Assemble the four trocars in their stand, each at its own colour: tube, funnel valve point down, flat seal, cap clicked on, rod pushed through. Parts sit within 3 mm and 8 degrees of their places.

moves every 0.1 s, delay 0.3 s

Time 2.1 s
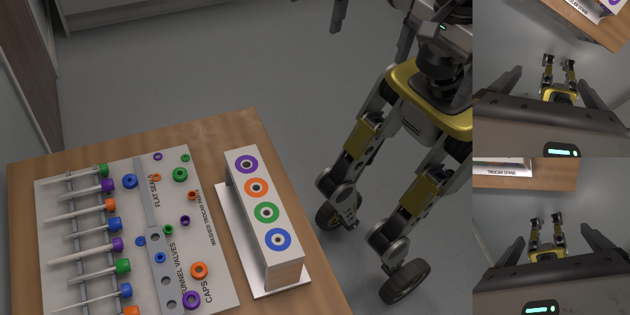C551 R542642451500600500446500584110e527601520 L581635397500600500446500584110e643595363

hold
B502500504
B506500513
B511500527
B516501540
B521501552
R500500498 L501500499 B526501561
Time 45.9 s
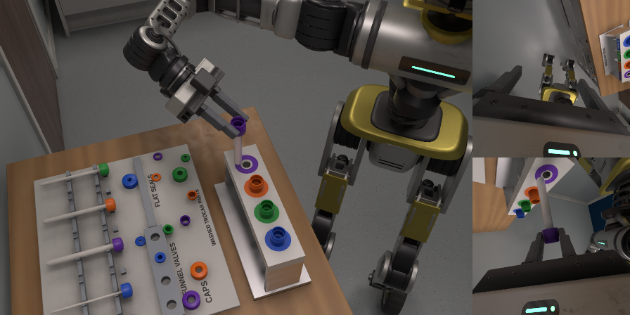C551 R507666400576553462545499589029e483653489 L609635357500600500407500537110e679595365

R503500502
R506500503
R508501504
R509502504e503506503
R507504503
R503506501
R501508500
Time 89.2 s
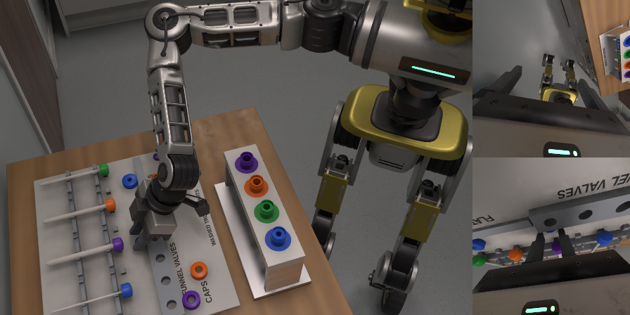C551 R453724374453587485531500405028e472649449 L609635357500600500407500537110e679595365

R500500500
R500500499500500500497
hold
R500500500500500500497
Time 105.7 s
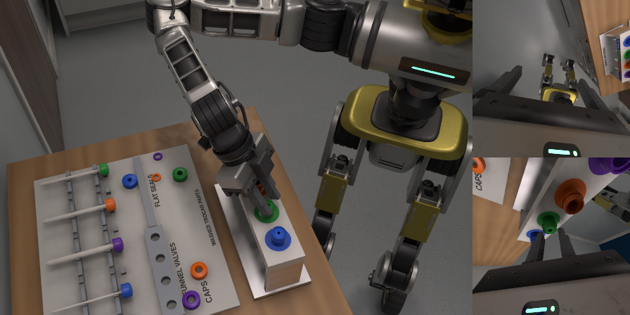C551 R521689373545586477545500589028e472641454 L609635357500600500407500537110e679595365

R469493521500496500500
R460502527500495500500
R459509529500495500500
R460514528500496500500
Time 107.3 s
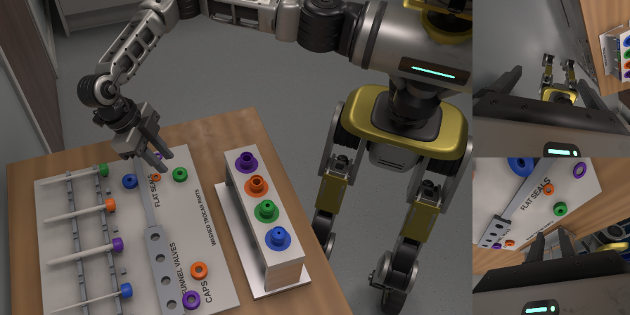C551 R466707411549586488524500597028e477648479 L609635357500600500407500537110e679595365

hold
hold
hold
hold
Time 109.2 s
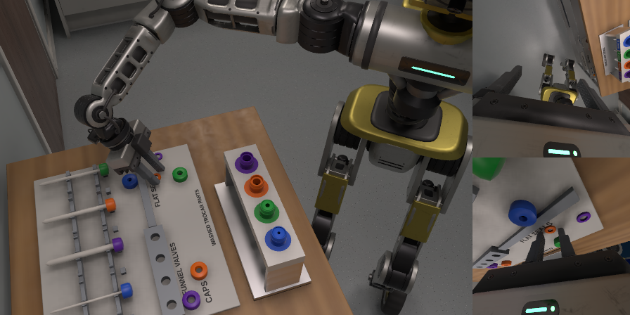C551 R461724415549586490520500598028e475649473 L609635357500600500407500537110e679595365

hold
hold
R500500500500500500497
hold
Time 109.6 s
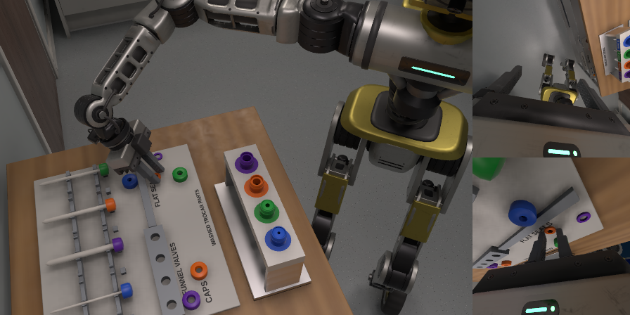C551 R461724415549586490520500598021e475649473 L609635357500600500407500537110e679595365

hold
R501489500
R504477498
R514466492
R526461486
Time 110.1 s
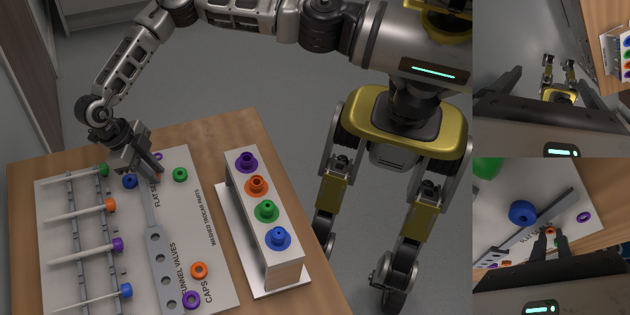C551 R461724415549586490520500598019e475649473 L609635357500600500407500537110e679595365

R533461482
R536463481
R538465480
R540466479
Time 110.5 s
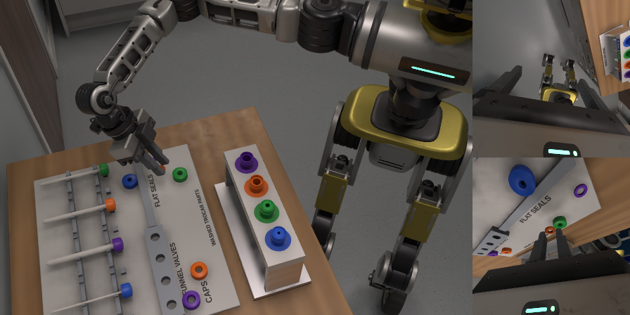C551 R467711412549587489520500598019e477648478 L609635357500600500407500537110e679595365

R541467478
R541469477
R542472477
R542476477
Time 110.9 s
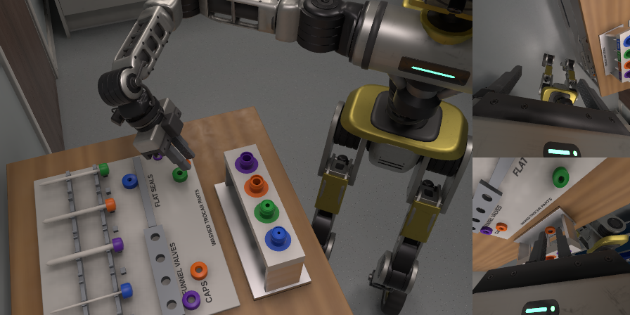C551 R483695403549587490520500598019e477647478 L609635357500600500407500537110e679595365

R535487482
R525497487
R513501493
hold
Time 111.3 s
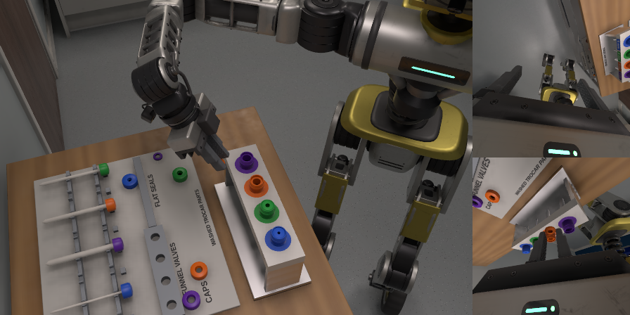C551 R501683393549587490520500598019e474646470 L609635357500600500407500537110e679595365

hold
hold
hold
hold
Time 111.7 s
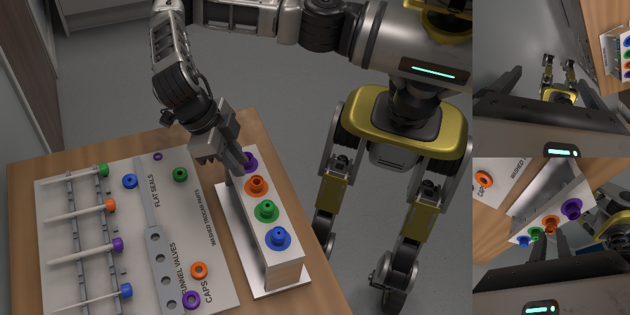C551 R508683390549587490520500598019e473645466 L609635357500600500407500537110e679595365

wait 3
R507501498
R515503497
R519507496
R517509496
R511510498e500498497
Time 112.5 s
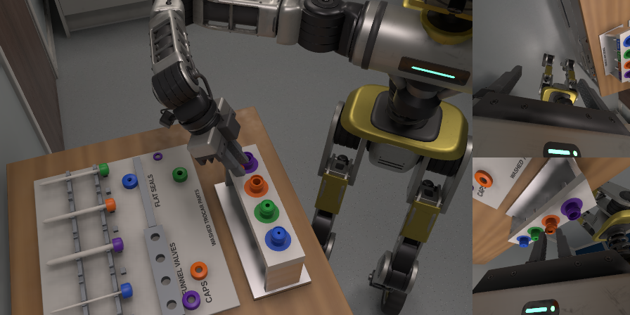C551 R508683390549586490520500598019e473645466 L609635357500600500407500537110e679595365

R506509499e501498499
R503507499e501499499
R501505499
R501503500
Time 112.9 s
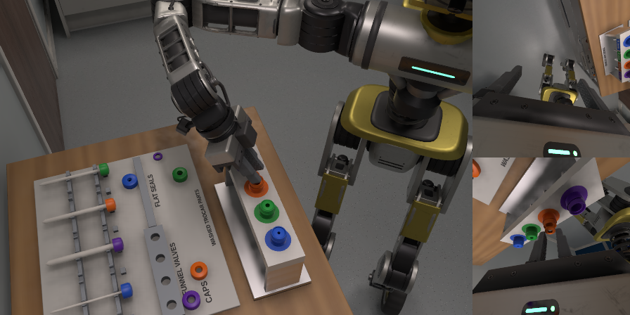C551 R515686388549586490520500598019e473645464 L609635357500600500407500537110e679595365

R501502501
R501501500
hold
R500500499
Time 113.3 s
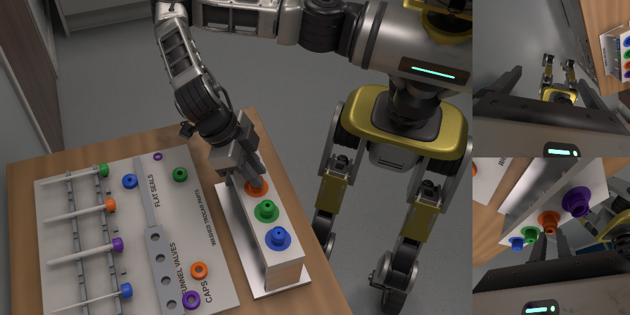C551 R516688388549586490520500598019e473645464 L609635357500600500407500537110e679595365

R499501499
hold
R500501501500500500509
hold
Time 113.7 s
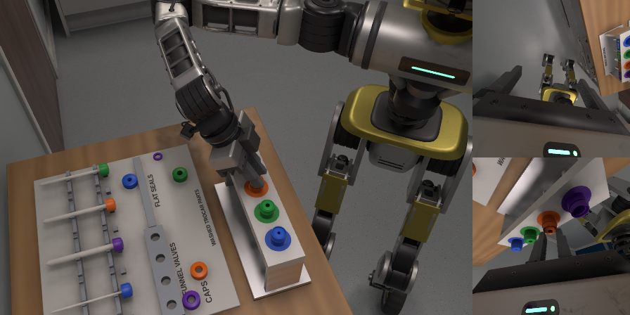C551 R516689388549586490520500598019e473645464 L609635357500600500407500537110e679595365

hold
hold
hold
hold
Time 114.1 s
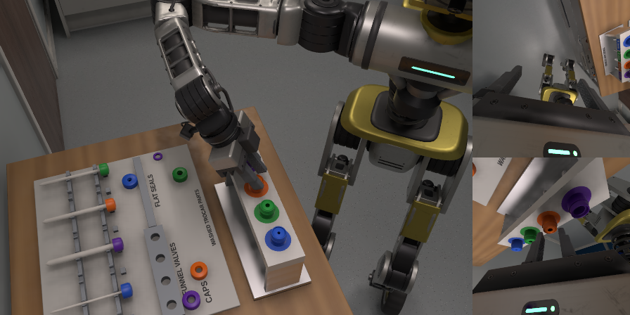C551 R516689388549586490520500598028e473645464 L609635357500600500407500537110e679595365

R498489501
R494480504
R480484515
R465496526
R457507532
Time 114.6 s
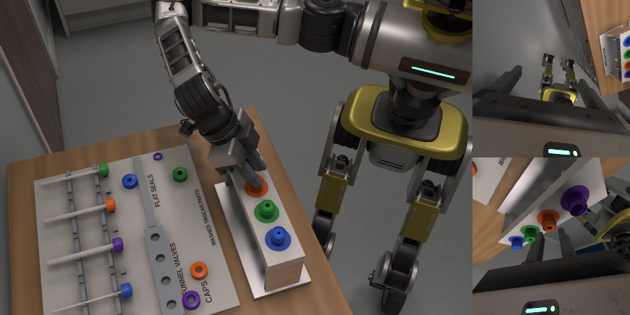C551 R516686388549586490520500598028e473645464 L609635357500600500407500537110e679595365

R456514533
R457518532
R458520532
R458522531
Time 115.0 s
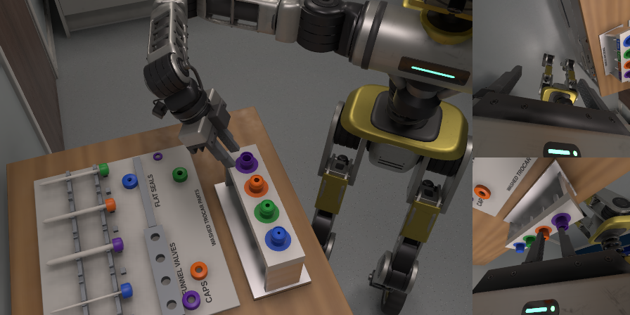C551 R501686399549586489521501598028e476646475 L609635357500600500407500537110e679595365

R459524531e508505515 Le500500500
R460526530
R461527530
R462530529
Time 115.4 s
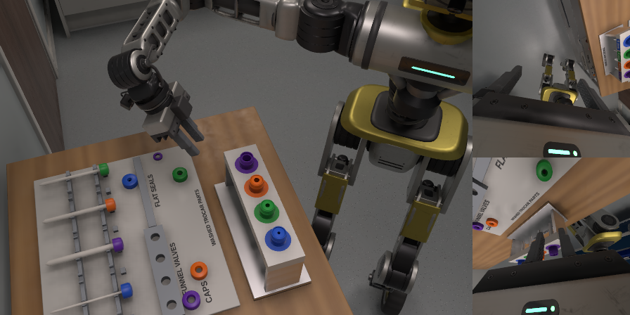C551 R483694413550586489520500598028e480648486 L609635357500600500407500537110e679595365

R465531526
R474529519
R483525512
R492515505
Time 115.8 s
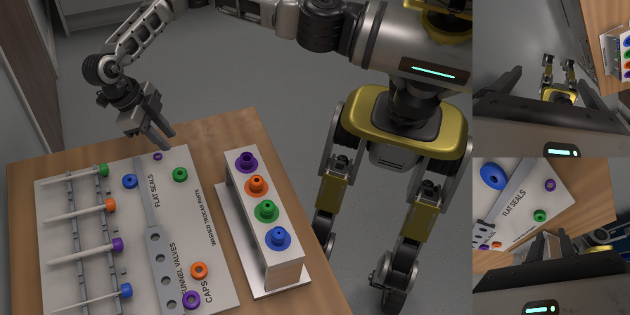C551 R466706426550586489520500598028e482649489 L609635357500600500407500537110e679595365

R498505501
hold
hold
hold
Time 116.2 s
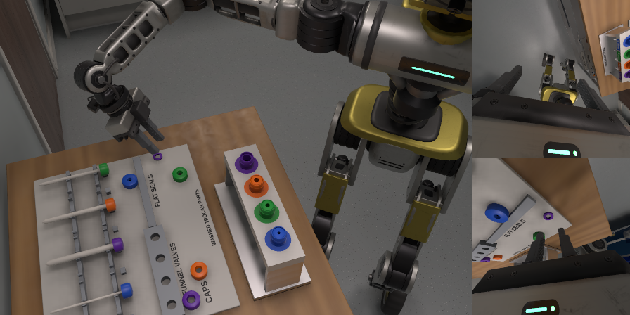C551 R460715430550586490520500598028e481648486 L609635357500600500407500537110e679595365

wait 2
R500508500
R500515500
R500518500
R500516500500500501500
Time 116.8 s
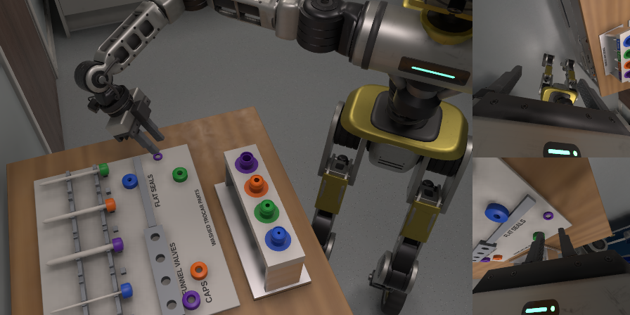C551 R460715430549586490520500598028e481648487 L609635357500600500407500537110e679595365

R500512500
R500508500
R500504500
hold
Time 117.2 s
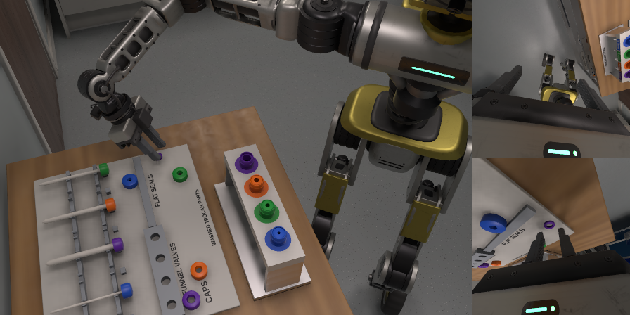C551 R460722430549587490520500598028e480648485 L609635357500600500407500537110e679595365

hold
R500500500500500500497
hold
hold
R500500500500500500497
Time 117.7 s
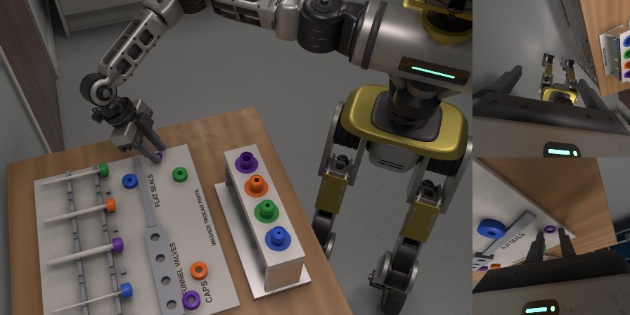C551 R460724430549587490520500598028e479648484 L609635357500600500407500537110e679595365

hold
R500500500500500500497
hold
R500500500500500500497
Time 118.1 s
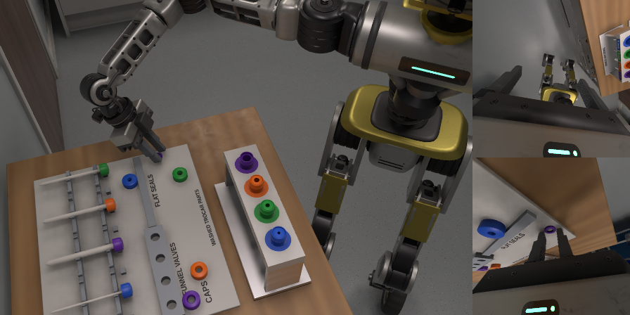C551 R460724430549587490520500598022e479648484 L609635357500600500407500537110e679595365

hold
hold
hold
hold
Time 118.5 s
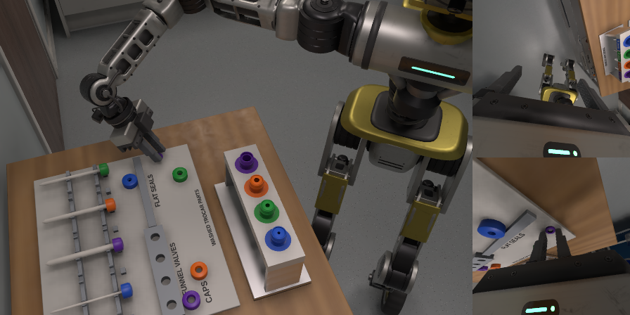C551 R460724430549587490520500598018e479648484 L609635357500600500407500537110e679595365

R501490500
R504478498
R513468492e507502511
R523462485e507502513
R529461481e505502509
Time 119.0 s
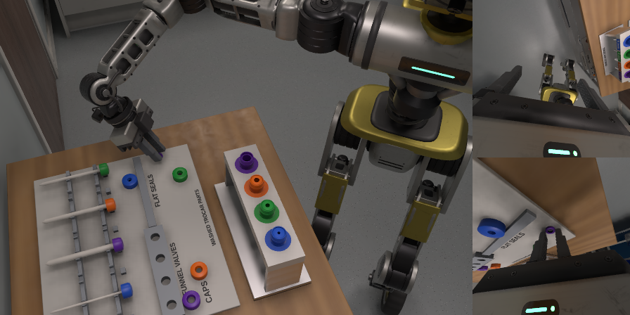C551 R460722430549587490520500598018e480648485 L609635357500600500407500537110e679595365

R533463480
R535465479
R536466478
R538467477
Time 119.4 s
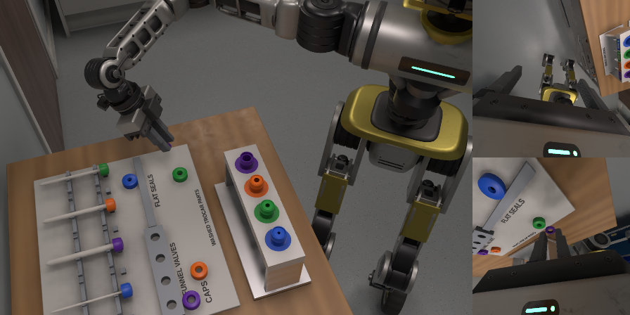C551 R469707425548587489520501598018e482649490 L609635357500600500407500537110e679595365

R538469477
R539471476
R538475477
R532486481
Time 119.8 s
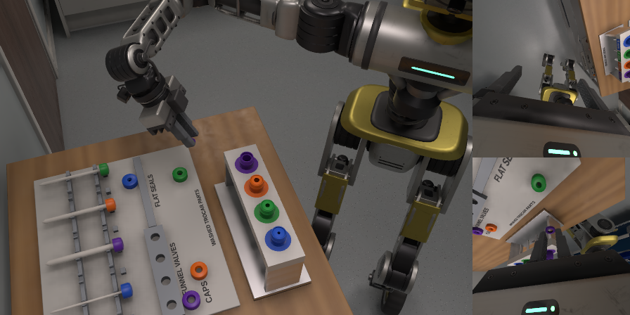C551 R484692415548587490520500598018e482649489 L609635357500600500407500537110e679595365

R523496486
R512501493
hold
hold
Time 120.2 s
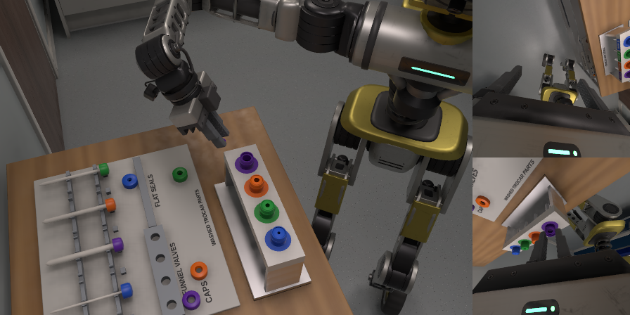C551 R500682406548587490520500598018e479647483 L609635357500600500407500537110e679595365

hold
R500500499
hold
R500500500
hold
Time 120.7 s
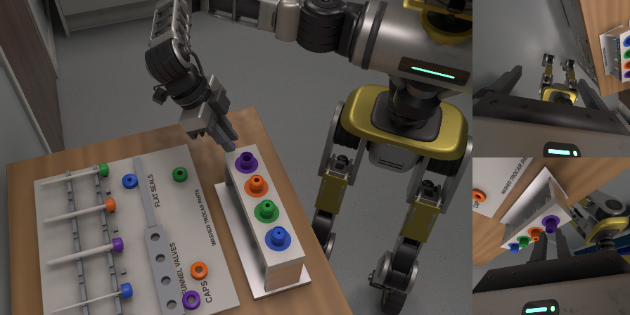C551 R503683404549587490520500598018e478647481 L609635357500600500407500537110e679595365

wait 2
R507501498
R514503497
R517507497
R516509497
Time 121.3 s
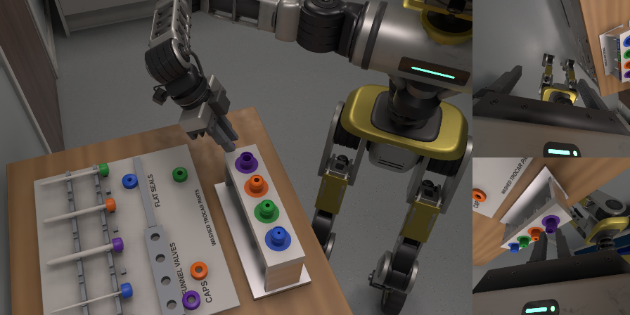C551 R503683404549587490520500598018e478647481 L609635357500600500407500537110e679595365

R511510498
R506509499
R502507500
R501505500
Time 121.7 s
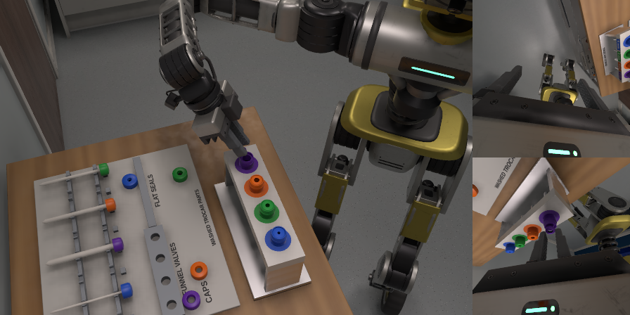C551 R509685403548587490520500598018e477647480 L609635357500600500407500537110e679595365

R501503500
R501502500
R501501500
R501501499
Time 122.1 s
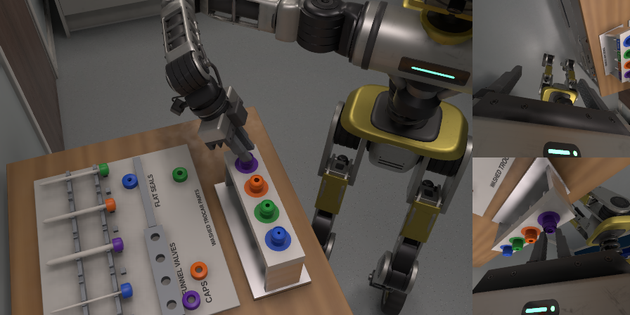C551 R511688402549587490520500598018e477647480 L609635357500600500407500537110e679595365

hold
R499500499
R499501500
R500501500500500500510
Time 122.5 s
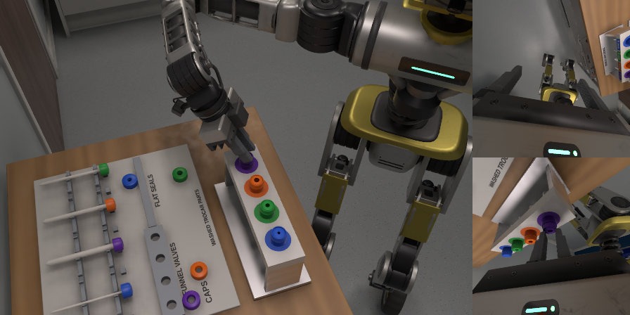C551 R511689402549587490520500598018e477647480 L609635357500600500407500537110e679595365

hold
R500501501
hold
hold
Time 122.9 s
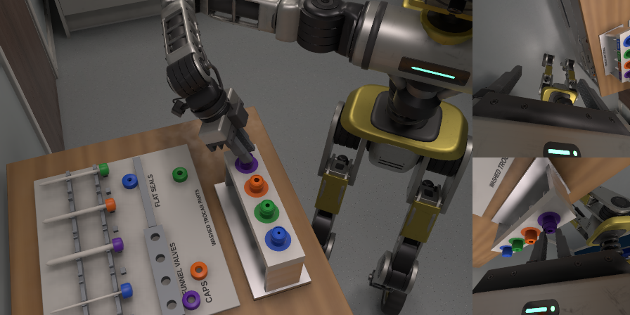C551 R511689402549587489520501598023e477647480 L609635357500600500407500537110e679595365

hold
hold
hold
R499491500
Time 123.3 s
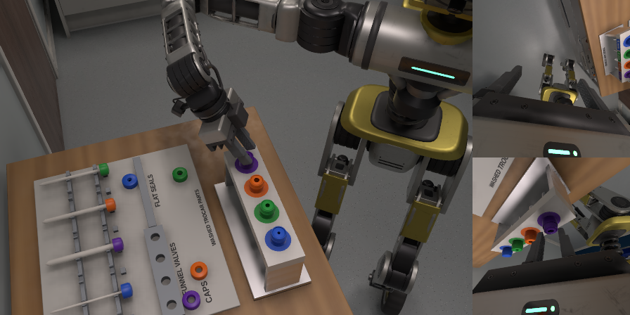C551 R511689402549587490520500598028e477647480 L609635357500600500407500537110e679595365

R494482501500498500500
R477485503500495500500
R460495506500492500516
R451506508500490500500
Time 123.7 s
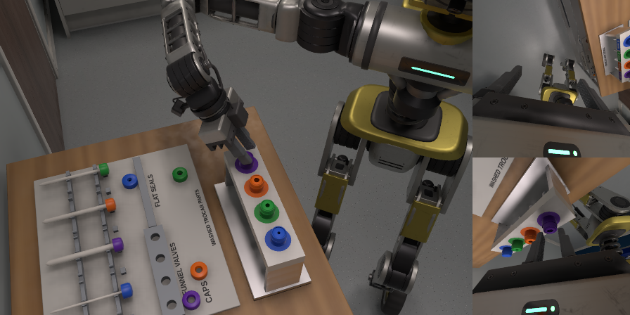C551 R511688402549587490520500598028e477647480 L609635357500600500407500537110e679595365

R449514508501489500500
R449519508501489500500
R450521507500489500500
R451523508500489501500
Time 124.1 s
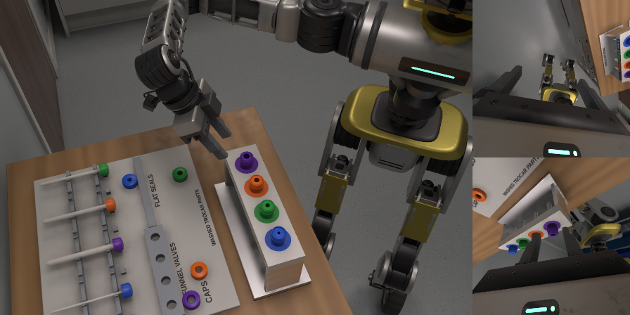C551 R497685405550587494510501599044e477647479 L609635357500600500407500537110e679595365

R451525508500489501500
R452527507500489501500e494499475 Le500500499
R453528507501489501500
R454529507500489501500
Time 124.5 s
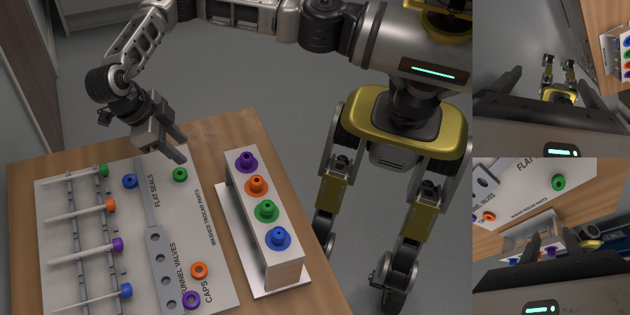C551 R475693408550586503494500600044e475647473 L609635357500600500407500537110e679595365

R459533507500489501500
R470530505500491501500
R481525503501493501500
R491515501
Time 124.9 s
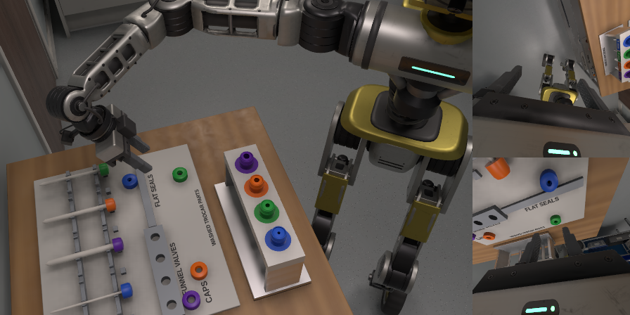C551 R455704411550586510479500598044e472647461 L609635357500600500407500537110e679595365

hold
hold
hold
hold
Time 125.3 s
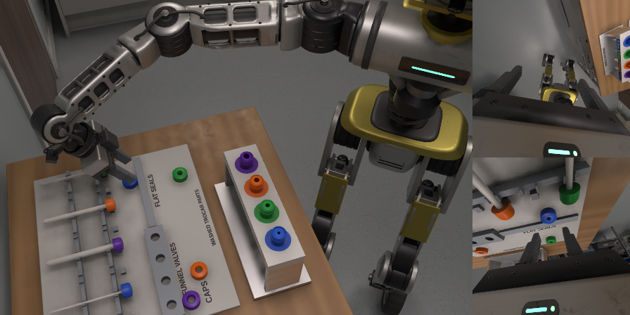C551 R446714412548586516469500595044e472651451 L609635357500600500407500537110e679595365

hold
hold
R500508500
R500516500
R500519500
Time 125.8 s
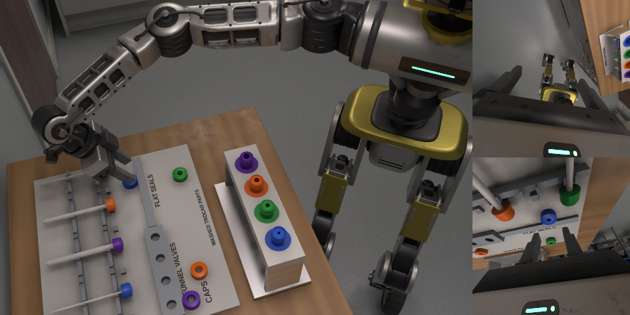C551 R446715412548586516469500595044e472651451 L609635357500600500407500537110e679595365

R499517500
R500512500
R500508500
hold
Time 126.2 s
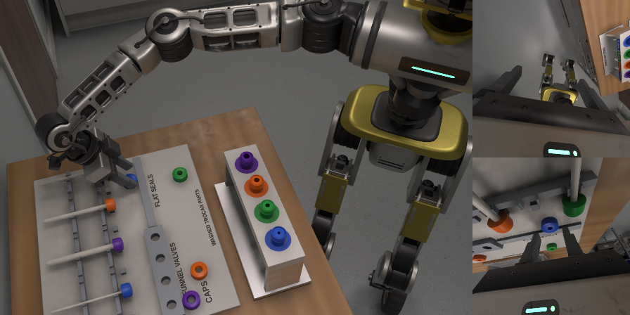C551 R446721412548586516469500595044e472652450 L609635357500600500407500537110e679595365

hold
hold
R500500500499500500460
R500500500499500500460
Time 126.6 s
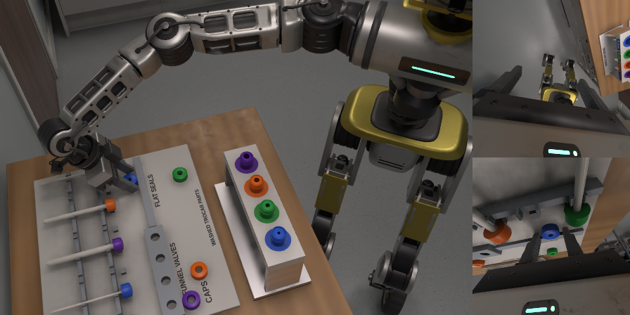C551 R446724412548586516469500595044e472654448 L609635357500600500407500537110e679595365

R500500500500500500490
R500500500500500500490
R500500500500500500490
hold
